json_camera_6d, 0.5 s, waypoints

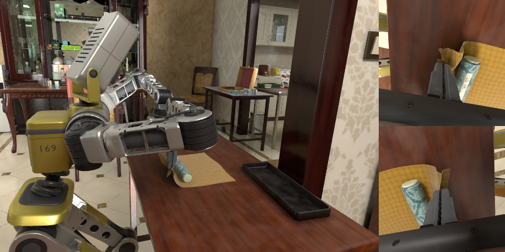R -64 137 923, -10 97 24, -95 -2 -32, 2. L -127 83 1105, -10 97 24, 95 2 31, 2. Base. Camera 440, 4 -97 -26
{"right": {"position": [-0.064, 0.137, 0.923], "rotation": [0.303, 0.256, -0.918, -0.948, -0.019, -0.318], "gripper": 0.002}, "left": {"position": [-0.127, 0.083, 1.105], "rotation": [-0.298, -0.255, 0.920, 0.949, 0.024, 0.314], "gripper": 0.002}, "base": [0.000, 0.000, 0.000]}

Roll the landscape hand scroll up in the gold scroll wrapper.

{"right": {"position": [-0.059, 0.133, 0.923], "rotation": [0.305, 0.255, -0.918, -0.946, -0.035, -0.324], "gripper": 0.005}, "left": {"position": [-0.121, 0.079, 1.105], "rotation": [-0.298, -0.255, 0.920, 0.948, 0.036, 0.317], "gripper": 0.001}, "base": [0.000, 0.000, 0.000]}
